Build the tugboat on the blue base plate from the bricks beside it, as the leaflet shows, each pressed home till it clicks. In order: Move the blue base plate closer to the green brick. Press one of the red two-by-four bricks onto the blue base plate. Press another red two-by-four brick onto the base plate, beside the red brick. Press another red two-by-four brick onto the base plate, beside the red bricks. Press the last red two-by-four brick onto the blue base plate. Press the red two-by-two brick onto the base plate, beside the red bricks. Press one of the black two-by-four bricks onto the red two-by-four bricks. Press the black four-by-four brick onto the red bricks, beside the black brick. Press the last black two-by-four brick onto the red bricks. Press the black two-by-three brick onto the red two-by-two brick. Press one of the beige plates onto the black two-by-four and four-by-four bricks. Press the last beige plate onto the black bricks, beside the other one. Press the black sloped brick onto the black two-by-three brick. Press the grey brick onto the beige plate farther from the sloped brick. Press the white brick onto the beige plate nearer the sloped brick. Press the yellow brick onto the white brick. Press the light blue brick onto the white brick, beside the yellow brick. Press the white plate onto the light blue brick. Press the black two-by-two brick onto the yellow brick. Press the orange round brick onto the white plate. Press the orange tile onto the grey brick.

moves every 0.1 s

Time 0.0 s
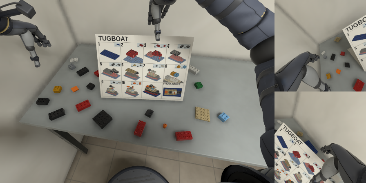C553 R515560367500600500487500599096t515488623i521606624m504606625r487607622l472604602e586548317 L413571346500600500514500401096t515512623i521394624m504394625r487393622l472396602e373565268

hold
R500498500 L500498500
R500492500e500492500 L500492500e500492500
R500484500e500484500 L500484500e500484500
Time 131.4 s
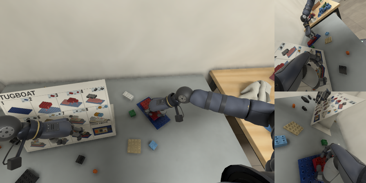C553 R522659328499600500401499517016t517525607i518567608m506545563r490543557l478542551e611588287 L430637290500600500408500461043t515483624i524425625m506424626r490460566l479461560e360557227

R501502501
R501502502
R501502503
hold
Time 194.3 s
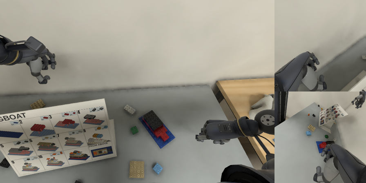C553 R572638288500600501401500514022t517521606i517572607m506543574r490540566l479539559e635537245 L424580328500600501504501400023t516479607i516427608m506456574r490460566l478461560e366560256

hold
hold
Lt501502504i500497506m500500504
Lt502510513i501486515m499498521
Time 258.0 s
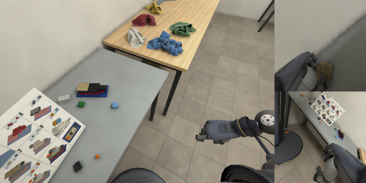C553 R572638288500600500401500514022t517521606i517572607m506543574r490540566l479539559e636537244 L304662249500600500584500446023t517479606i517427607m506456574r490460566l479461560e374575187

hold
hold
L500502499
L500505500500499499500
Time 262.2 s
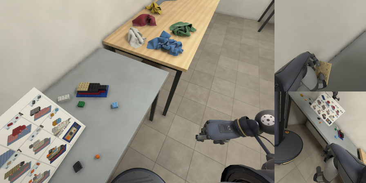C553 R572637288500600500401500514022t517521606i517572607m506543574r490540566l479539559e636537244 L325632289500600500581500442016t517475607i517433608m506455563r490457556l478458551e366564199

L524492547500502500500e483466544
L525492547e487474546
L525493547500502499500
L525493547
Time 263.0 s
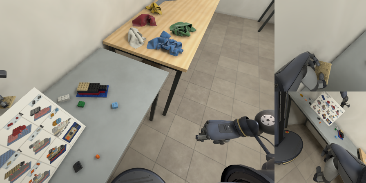C553 R572637288500600500401500514022t517521606i517572607m506543574r490540566l479539559e636537244 L347625331501600500578499438016t517475607i517434608m506455563r490457556l478458551e361548240

L527492545501502500500
L530493543
L533495540500501500500
L536496538500502500500
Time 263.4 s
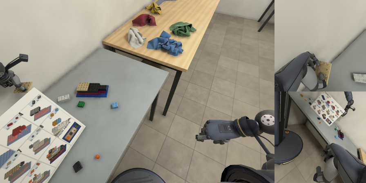C553 R572637288500600500401500514022t517521606i517572607m506543574r490540566l479539559e636537243 L360622350501600500577499436016t517475607i517434608m506455563r490457556l478458551e367546259

L539497535
L542498531501502500500t500488494e520497535
L545500526501502500500e521497533
L548500522500502500500e521498529
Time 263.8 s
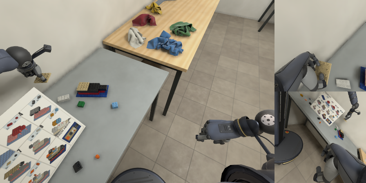C553 R572637287500600500401500514022t517521606i517572607m506543574r490540566l479539559e636537243 L379621364501600501575500434016t517475607i517433608m506455563r490457556l478458551e375545274

L550503517e521500526
L551505514500501500500e522502525
L551506511500502500500e522503523
L551508508e523503522
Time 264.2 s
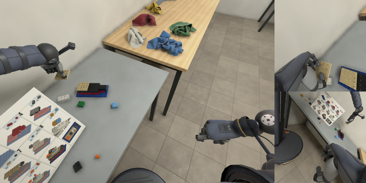C553 R572637287500600500401500514022t517521606i517572607m506543574r490540566l479539559e635537243 L401623371501600500573499432016t517475607i517433608m506455563r490457556l478458551e385545285

L550514506500502500500
L548518507i502512495
L543524506500501500500
L536529505e526518517
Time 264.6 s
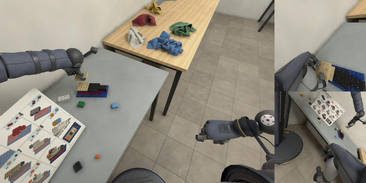C553 R572638287500600500401500514022t517521606i517572607m506543574r490540566l479539559e635537244 L422632374501600500572499430016t517475607i517433609m506455563r490457556l478458551e397551295

L525532504500501500500t500489495i503514494e523516513
L516531502
L509528501501501499500
L505524500
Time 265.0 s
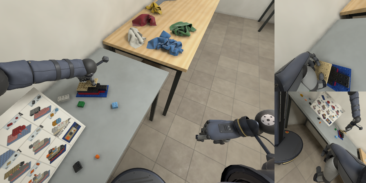C553 R572637287500600500401500514022t517521606i517572607m506543574r490540566l479539559e635537243 L431645375502600500571499429015t517475607i518433609m506455563r490457556l478458551e405559299

L501518500
L500513500
L500506500
hold
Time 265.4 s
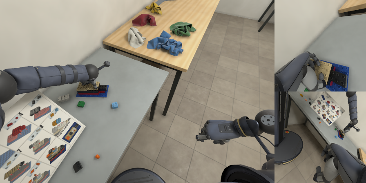C553 R572637287500600500401500514022t517521606i517572607m506543574r490540566l479539559e635537243 L431651375502600501571499429015t516475607i518433609m506455563r490457556l478458551e406563299

hold
hold
hold
L500501499500498501500
L500502499501497502500
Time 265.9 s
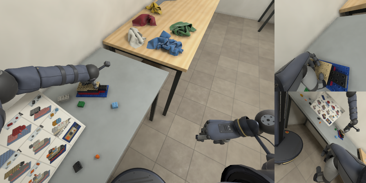C553 R572637287500600500401500514022t517521606i517572607m506543574r490540566l479539559e636537243 L431651375501600501572500431015t516475607i518433609m506455563r490457556l478458551e407563300

L500504499501498502500
L499504500500499501500
L498503500
L497502500
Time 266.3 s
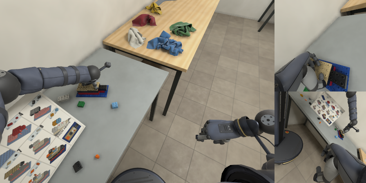C553 R572637288500600500401500514022t517521606i517572607m506543574r490540566l479539559e635537244 L430652375500600502573502432015t516475607i518433609m506455563r490457556l478458551e408564300

hold
L499502500
L500502501
L500502502
L500502501
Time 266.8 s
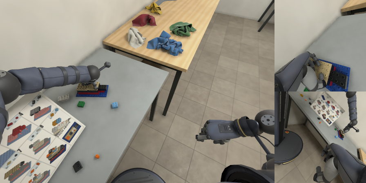C553 R572637288500600500401500514022t517521606i517572607m506543574r490540566l479539559e635537244 L430652375500600502573501432015t516475607i518433609m506455563r490457556l478458551e408564300

L500502498
L500502496
L500502496
L499503498
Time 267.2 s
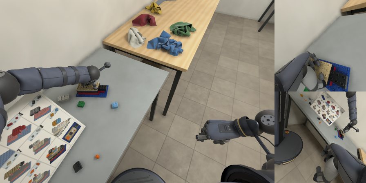C553 R572637288500600500401500514022t517521606i517572607m506543574r490540566l479539559e635537243 L430652374500600502573502432015t516475607i518433609m506455563r490457556l478458551e407564300

L499504501
L499508501
L499514501499500499500e505505501
L499519500t501489495i501513494
